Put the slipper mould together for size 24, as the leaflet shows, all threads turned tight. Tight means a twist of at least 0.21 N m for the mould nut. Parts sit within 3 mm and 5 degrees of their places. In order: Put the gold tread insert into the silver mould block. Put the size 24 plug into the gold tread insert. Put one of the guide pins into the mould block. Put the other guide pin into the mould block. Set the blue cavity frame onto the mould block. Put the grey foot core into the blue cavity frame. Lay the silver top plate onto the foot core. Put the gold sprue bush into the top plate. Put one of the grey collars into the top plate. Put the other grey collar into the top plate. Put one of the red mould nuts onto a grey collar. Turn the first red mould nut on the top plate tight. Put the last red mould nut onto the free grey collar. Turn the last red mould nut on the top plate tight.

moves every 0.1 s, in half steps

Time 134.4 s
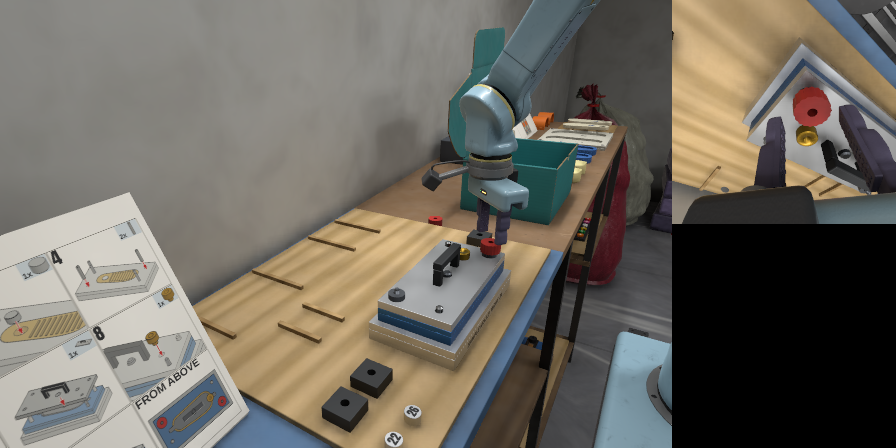C524 R559582423502600500526500403042e588470377

R488480565503482488500
R486498589505476486500e473524550
R484514599507472486500e466534562
R484522599509472487500e460540564
R484530595509472485500e456544559
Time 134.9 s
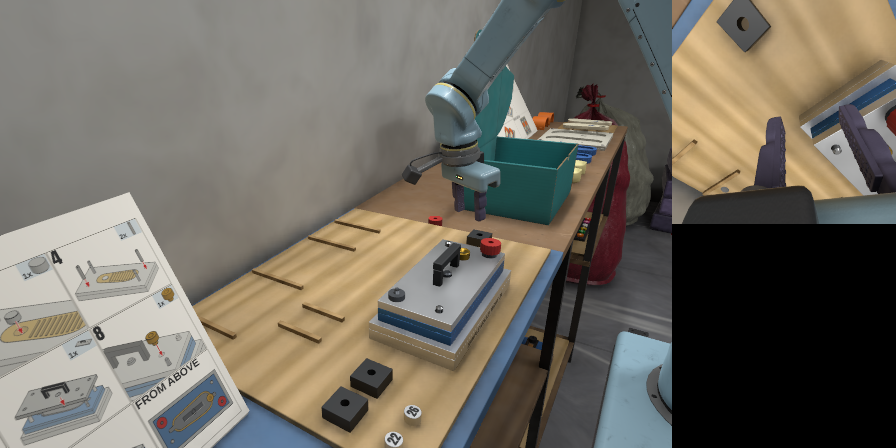C524 R555584447514599507547500412042e580477389

R484534597509472485500e456548559
R484536597511472487500e458552555
R484536595511474487500e462552554
R482536595513472487500
R482534597513472489500
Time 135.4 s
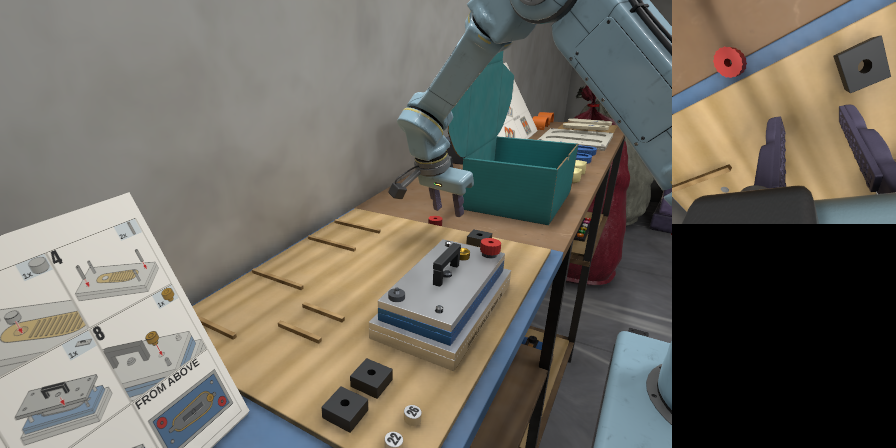C524 R551594473523595521568500427042e570491405

R482532589513474491500
R485528579512478493500
R488522561508482495500
R491516544506488496500
R495508522
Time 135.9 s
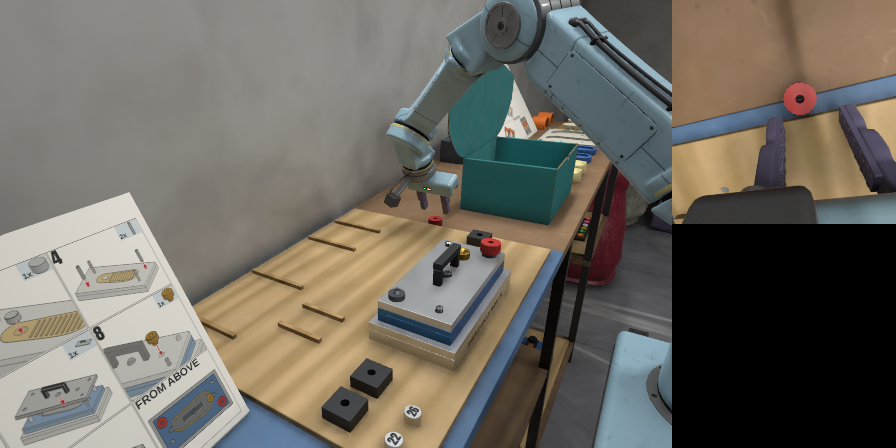C524 R549599490524592531579500439042e565503414

hold
R500500500
hold
R500504500
R504516504
R507530510
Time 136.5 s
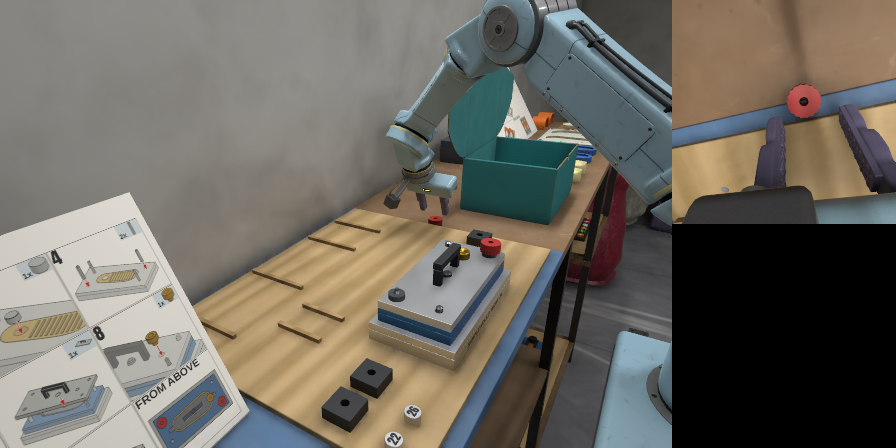C524 R549600491524592532579500439042e564505415

R511536513
R509534511500500498491
R508520505
R506506500
hold
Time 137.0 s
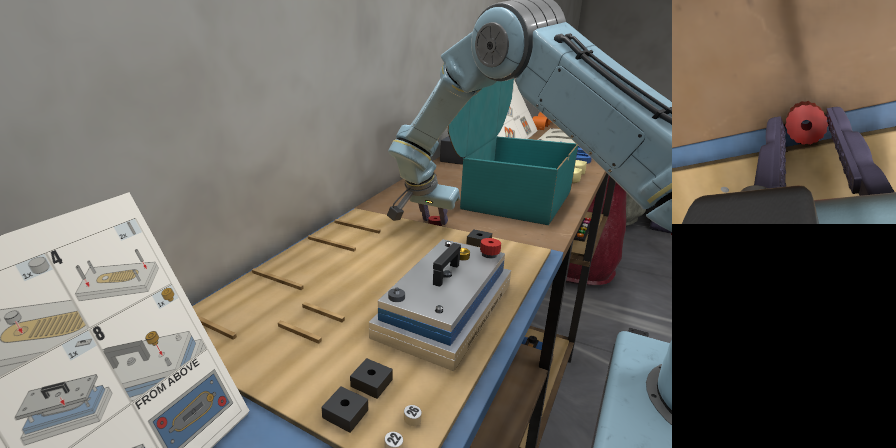C524 R551608493525591532579500439033e563509418

hold
hold
R500500500500500500489
hold
hold
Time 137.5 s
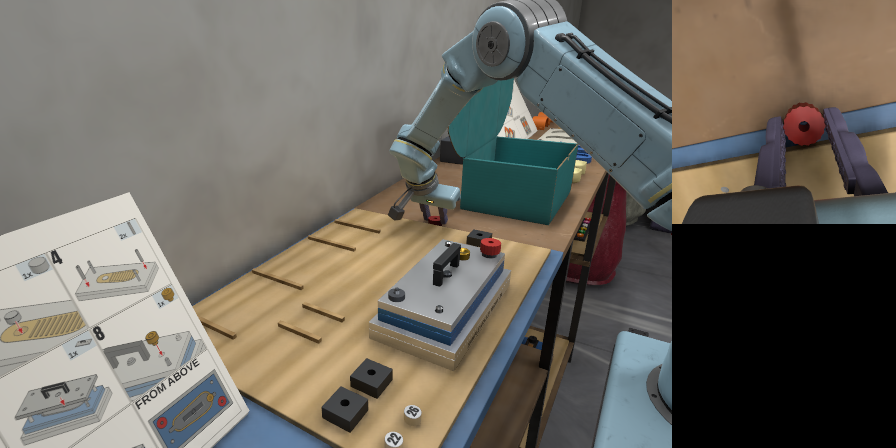C524 R551608493525591532579500439031e564509418

hold
R500494500
R500484500
R498470494
R493460484
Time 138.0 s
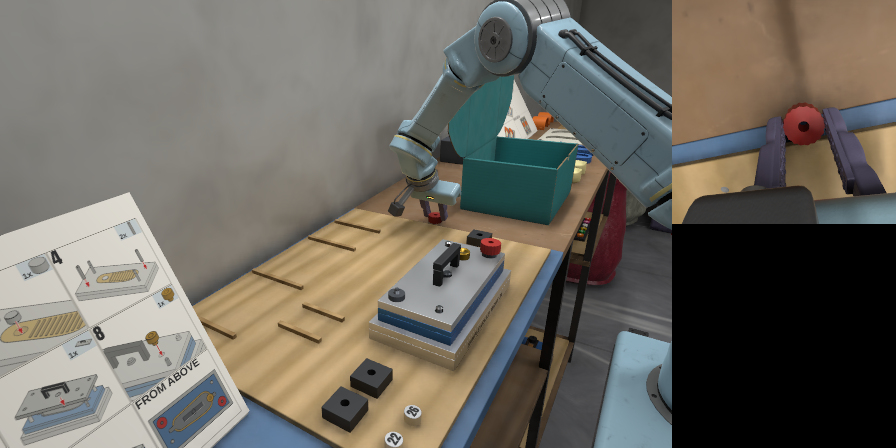C524 R551604492525591532579500439030e564507417

R484460465
R474472442
R465484424e487464451
R463494417
R465500420500500500490
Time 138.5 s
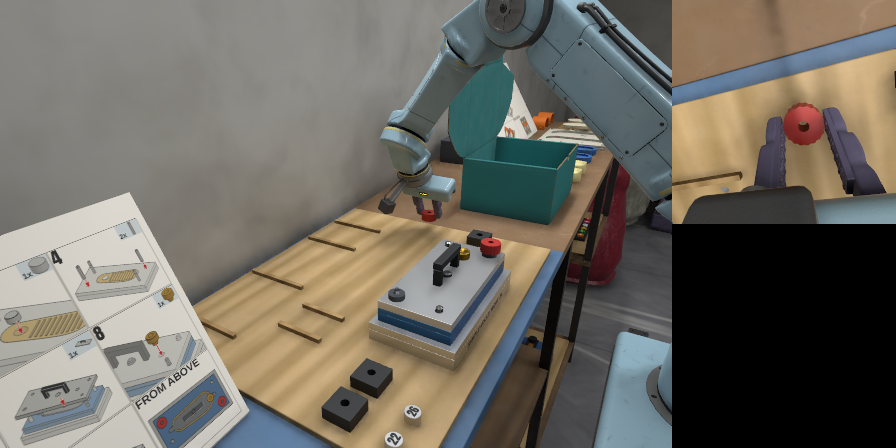C524 R544598476525591532579500439030e561497406

R469504428
R477510446
R488522473
R495522492
R498512498
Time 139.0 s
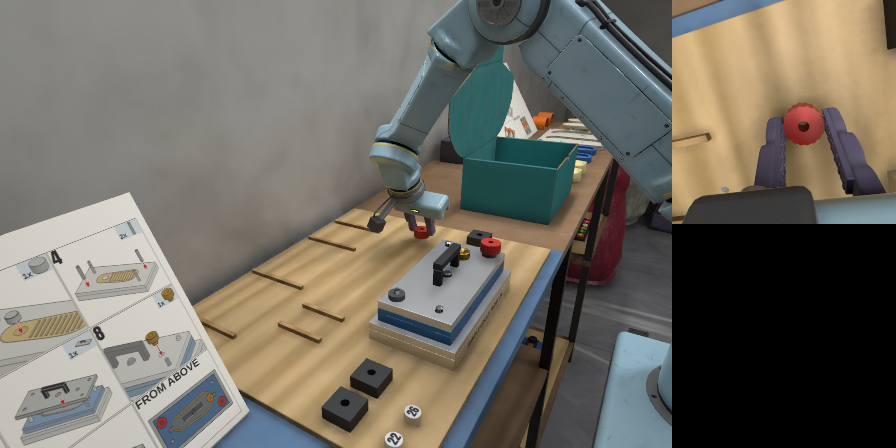C524 R538601465525591532579500439030e556496399

hold
hold
hold
R500502500
R500506500
R500510500
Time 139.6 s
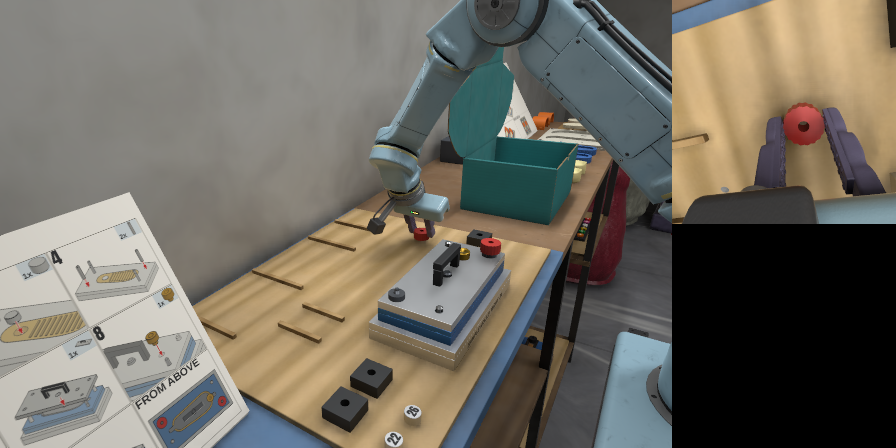C524 R538602465525591532579500439030e556497400

R500510500
R500508500
R500508500
R500510500
R500510500
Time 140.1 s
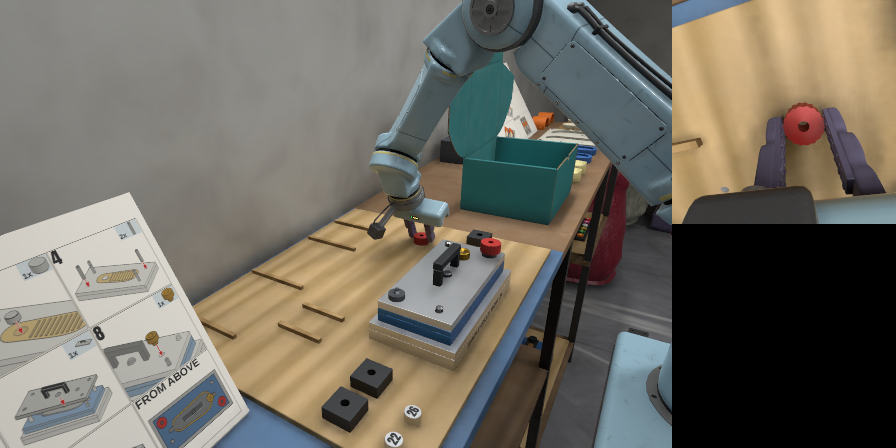C524 R538605465525591532579500439030e555498400

R500506500
R500500500
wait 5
R500500500500500500512
hold
hold
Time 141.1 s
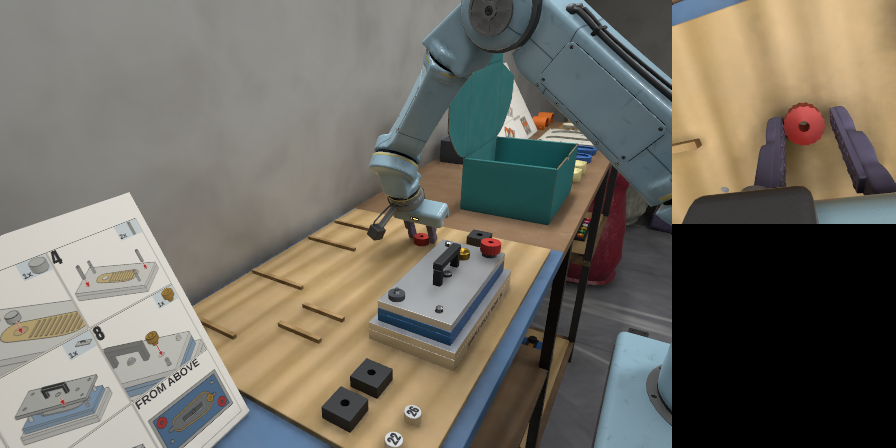C524 R538605465525591532579500439036e555498400

hold
hold
R498496502
R496490504
R498480502
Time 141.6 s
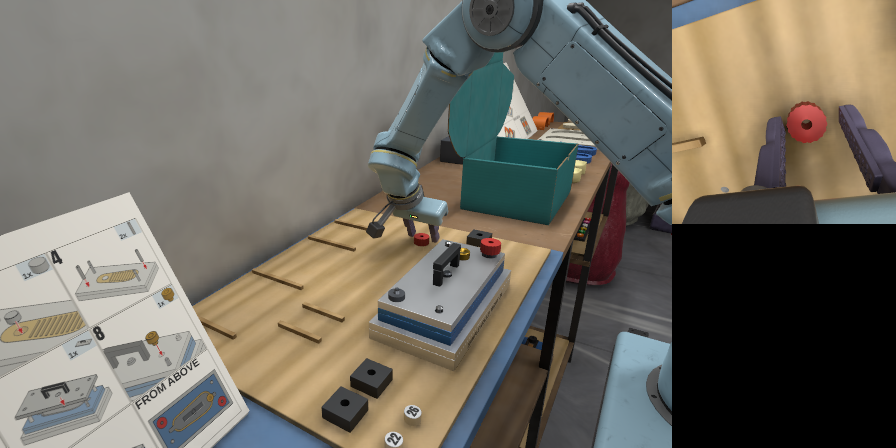C524 R538604465525591532579500439042e555498400

R498474498494500504500
R499478492477498517500e547480521
R497484490462490528500
R497488490460466525500
R497492490465442518500
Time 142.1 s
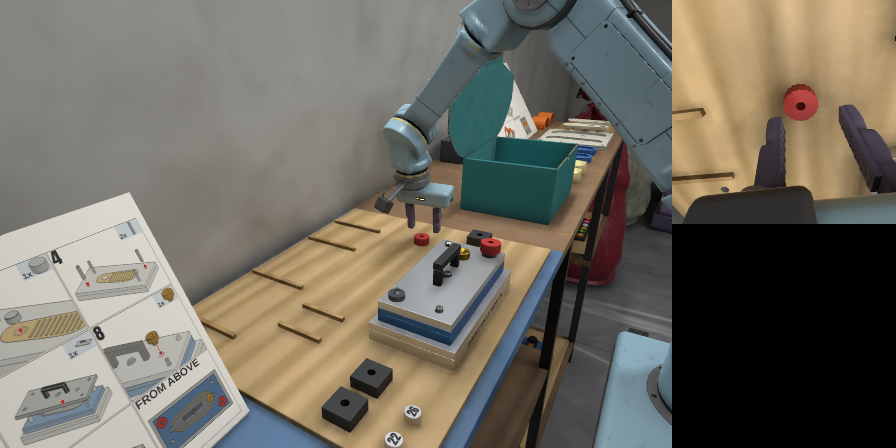C524 R537599463508599513586499448042e569494407

R497494490473430510500
R501496492482426507500
R503496492492424503500
R502496494498424502500
R503496492500424500500
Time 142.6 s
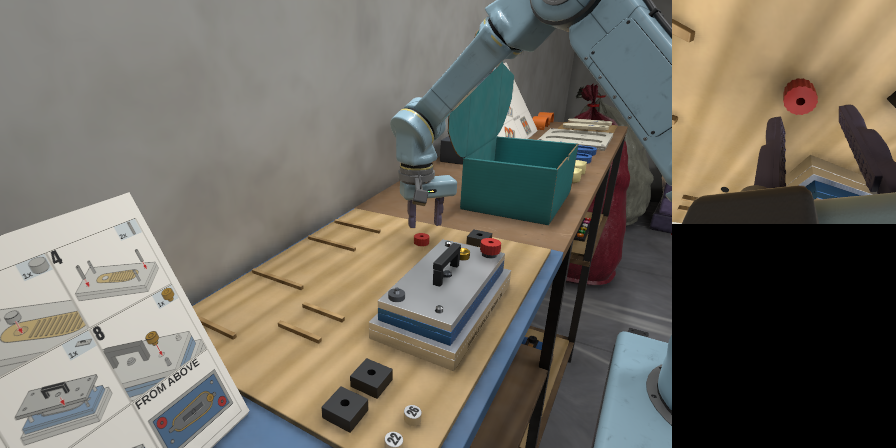C524 R537598461500600500598500521042e581495415

R505498492500424500500
R503498492500424500500e525502512
R503496492500426500500e525504512
R505496492500436500500e522500507
R505496490500450500500e516498503
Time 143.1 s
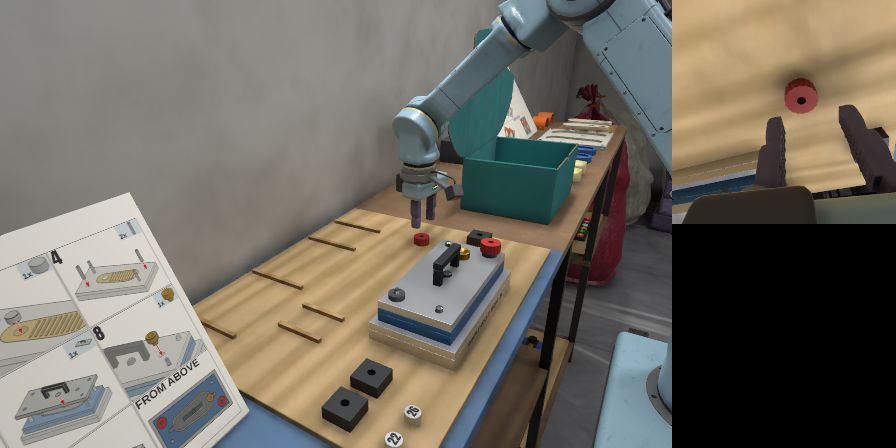C524 R538597459500600500568500573042e587495417

R502498494500472500500
R500500498
hold
hold
R500512500
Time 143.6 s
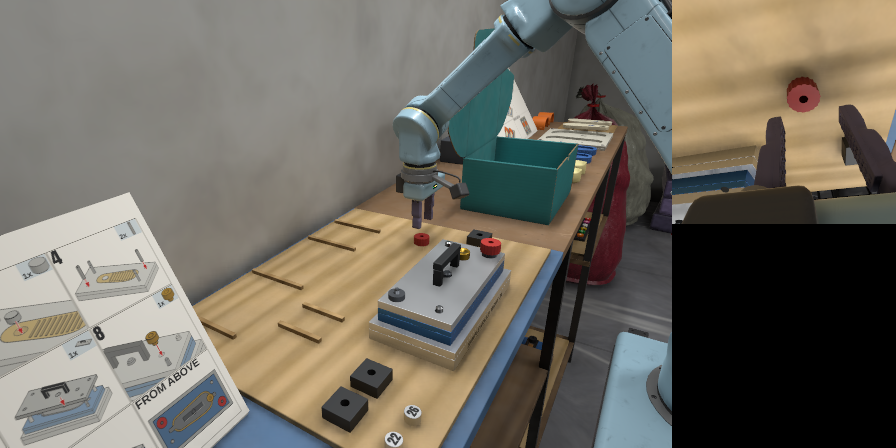C524 R538597458500600500558500581042e588495417

R502522500
R502532500
R502534500
R500530500
R500522502502500500491
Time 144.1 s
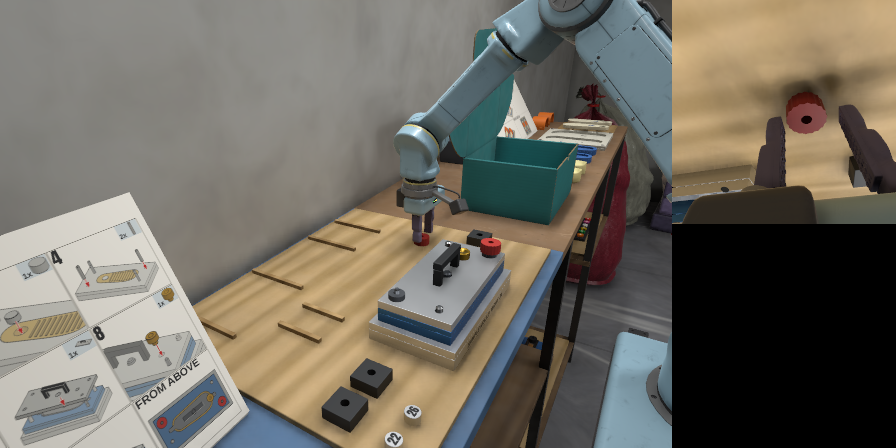C524 R538605458500600500558500581042e586498420

R502512504
R502504504500500500480
hold
hold
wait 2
R500490500
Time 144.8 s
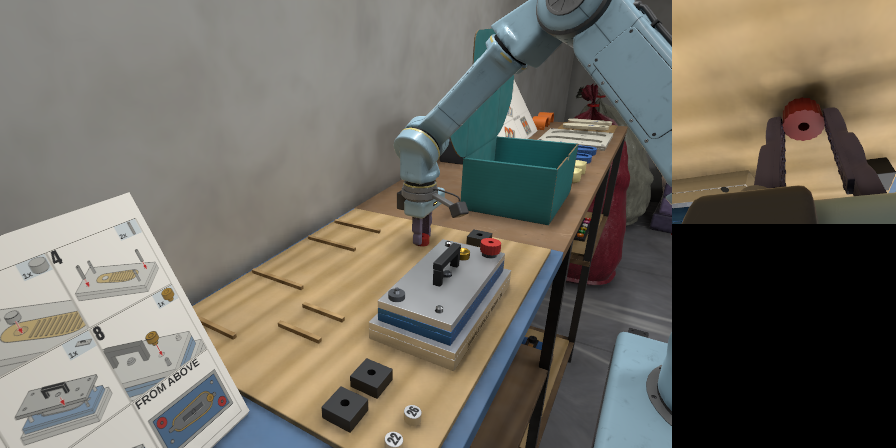C524 R539606458500600500558500581030e586499421

R500480496500494500500
R495472478500468500500
R489468453500436500500
R484466437500412500500
R483466429500400500500e521476483
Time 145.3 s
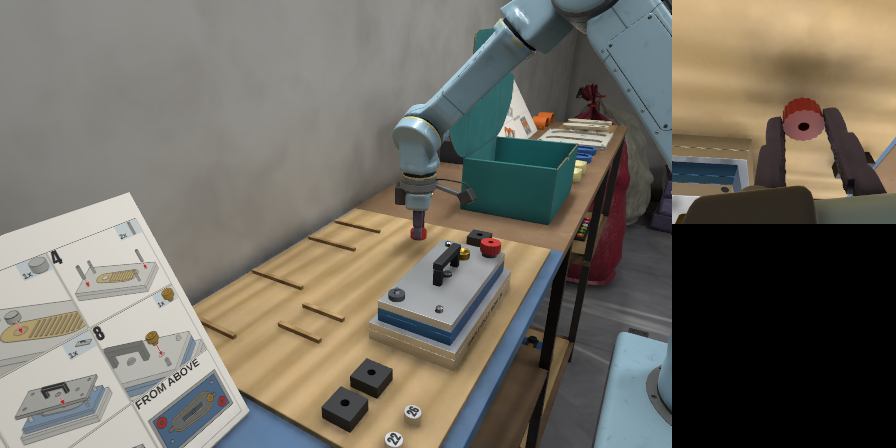C524 R536598450500600500520500598030e589494417

R481466427500394500500
R483466427498392500500
R483468427498394500500
R483468427500394500500
R481468427500392500500
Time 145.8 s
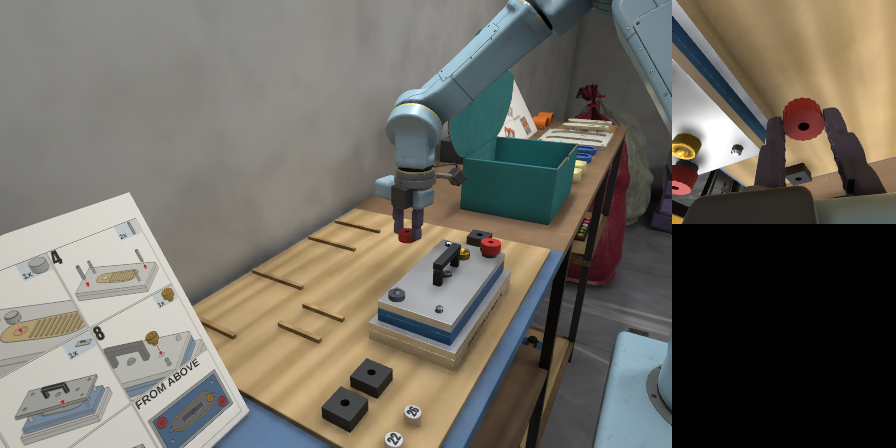C524 R531589430500600500428500569030e593488411

R481470427498392500500e510492493
R481478425498392500500e506498498
R481484423498394500500
R479486420498394500500
R481486423500394500500
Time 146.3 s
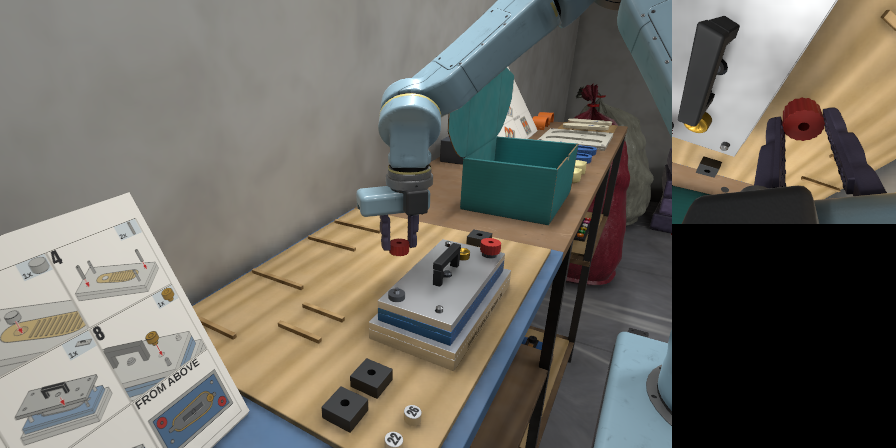C524 R526584411500600500401500485030e593486409

R481486423500394500500e486508505
R481486425498398500500
R484490439498420500500
R487492455500446500500
R494496476500474500500
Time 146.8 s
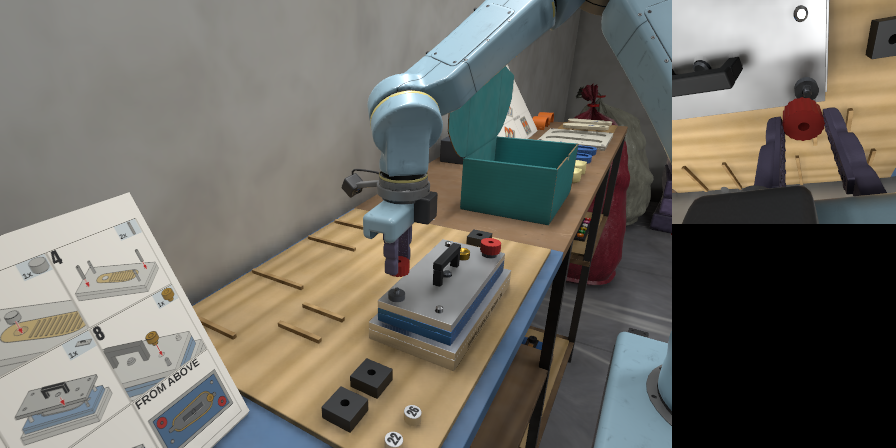C524 R520580391500600500451500413030e588488410

R498498494498492500500
R500500500
hold
hold
hold
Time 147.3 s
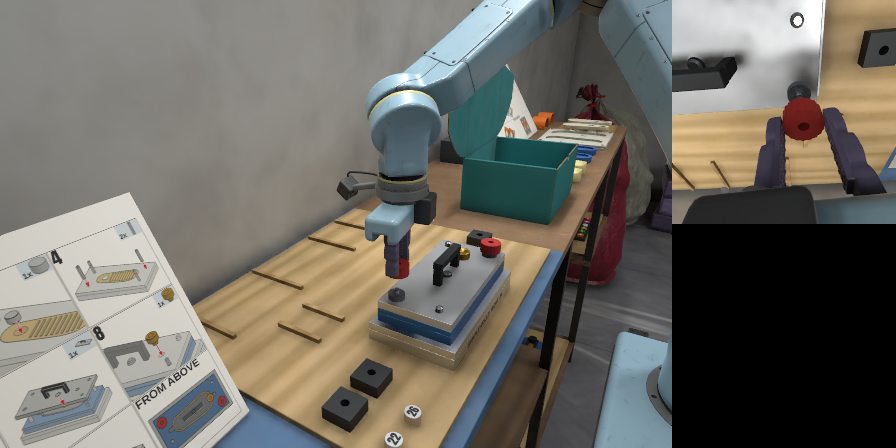C524 R520580390500600499454499411030e588488410

R500504500
R500508500
R498510498
R498510498
R500514498
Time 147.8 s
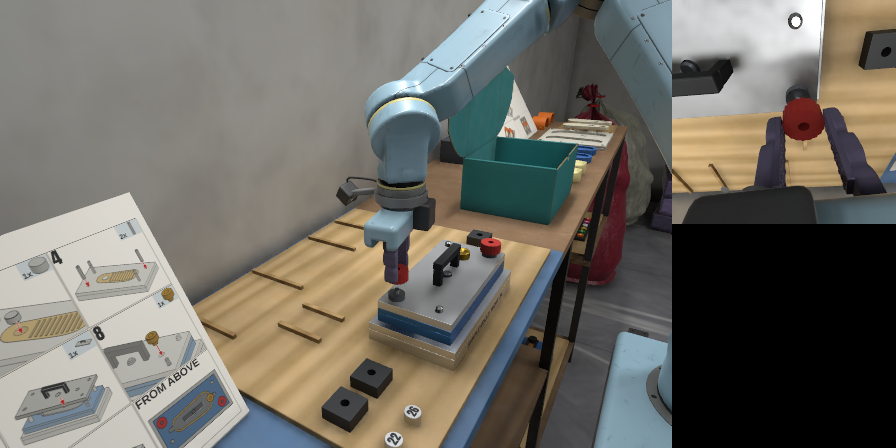C524 R520582390500600499454499411030e587489411

R500518500
R500516500
R500512500
R500510500
R500508502
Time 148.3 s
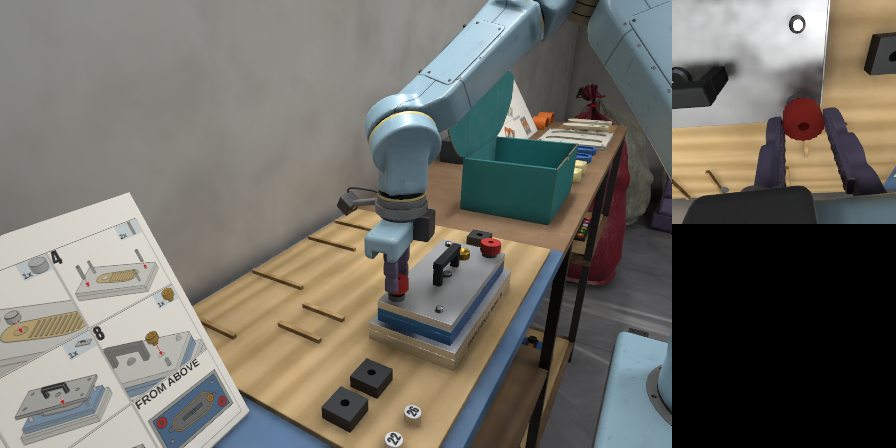C524 R520586390500600499454499411030e585490412

R500506500
R500504498502506500500
R504504494502544500500e489468455
R508504493500584500500e486450431
R509504489500602500500
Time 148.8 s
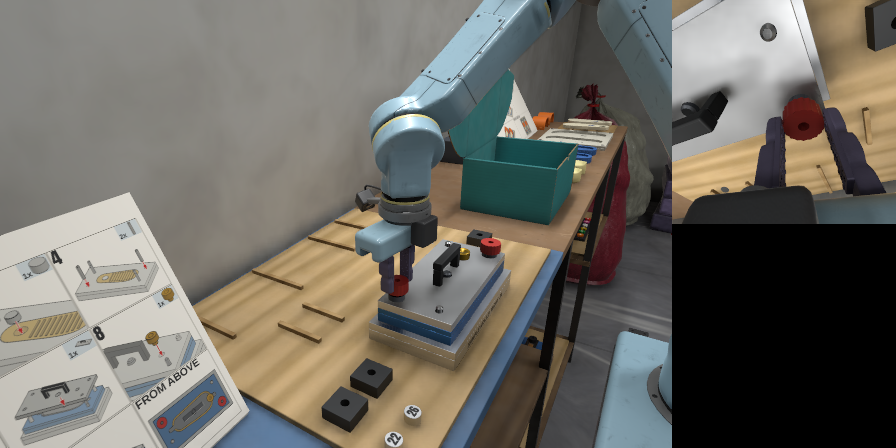C524 R521586389500600500422500437030e583485404

R507504486500606500500
R503504486500608500500
R501504484500608500500
R497504484500610500500
R493504484500612500500
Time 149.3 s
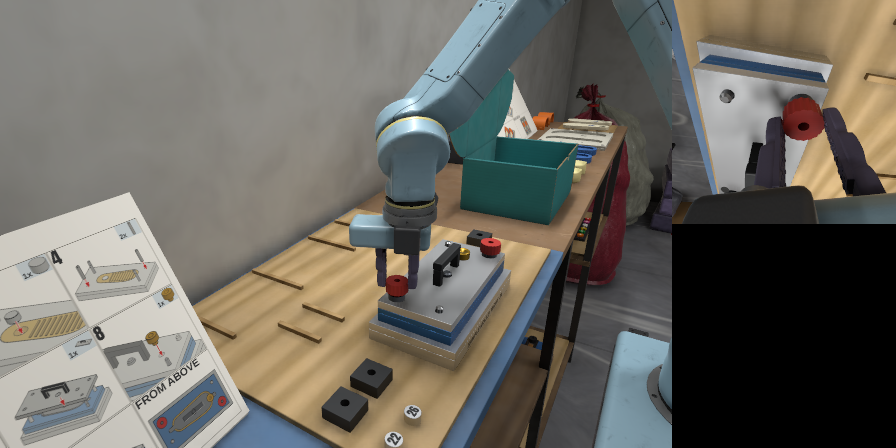C524 R522586386500600500405500532030e580478392

R491504485500612500500
R489504487500612500500
R487504491500612500500
R484504493500612500500
R482504495500614500500e479500477
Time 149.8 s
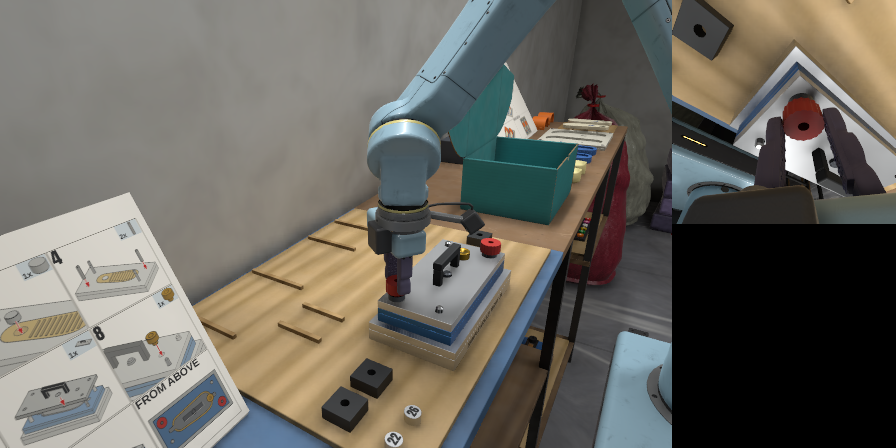C524 R519586383500600501480499598030e575475381

R482504499500614500500
R484504503498612500500
R484504505500612500500
R486504507500612500500
R487504509500612502500
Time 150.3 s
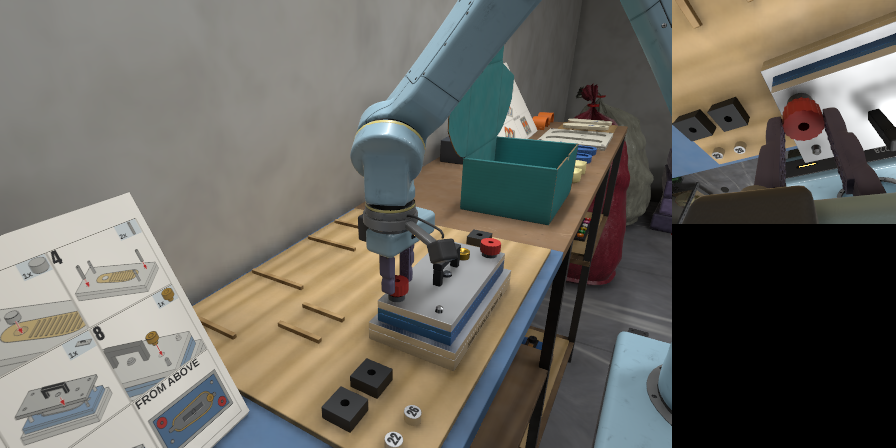C524 R516587384501600500568499573030e570475375

R491504511500612502500
R493504514500612500500
R497504514498612500500
R499504514500612500500
R503504514500614500500
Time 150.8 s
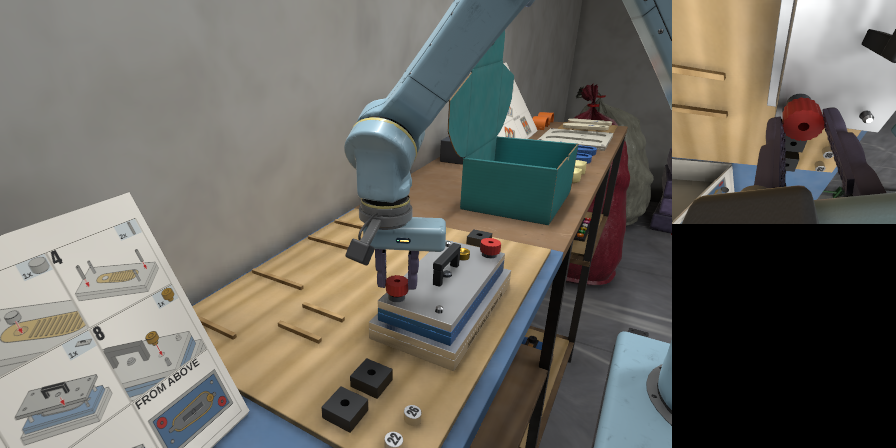C524 R515587388500600500595500469030e567475369

R505504512500614500500
R507504510500614500500e495500484
R510504507500612500500
R508504505500578500500
R502504500500536500500
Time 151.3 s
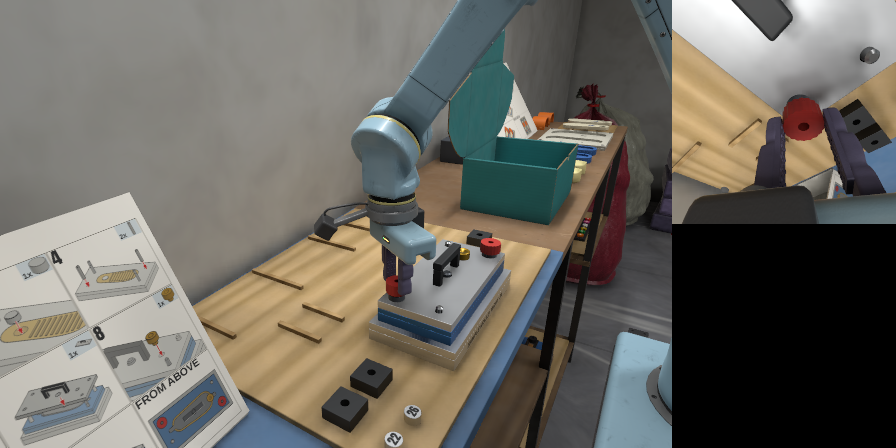C524 R517587391500600500537500407030e565475364

hold
hold
R490502497500452500511
R482500497500402500500
R484498493500384500500
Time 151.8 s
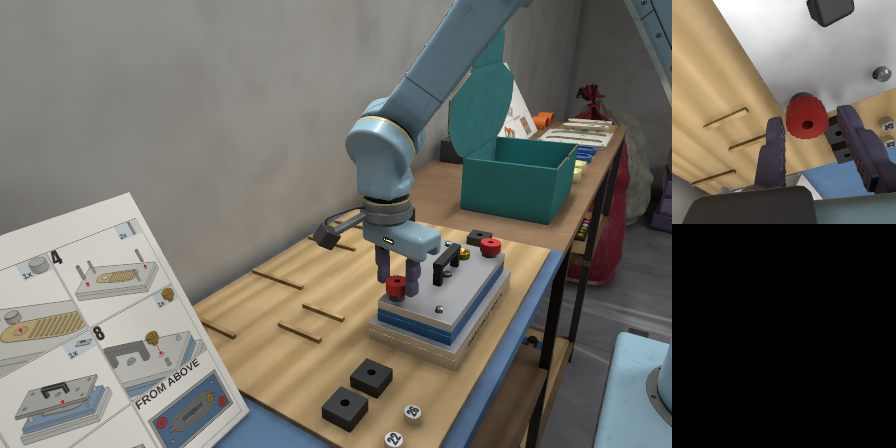C524 R515587390500600500566500424041e565476366

R489498487500384502500
R493500482500384502500
R497500480500382500500
R501500480500384500500e512500525
R505500482500384500500e514500527
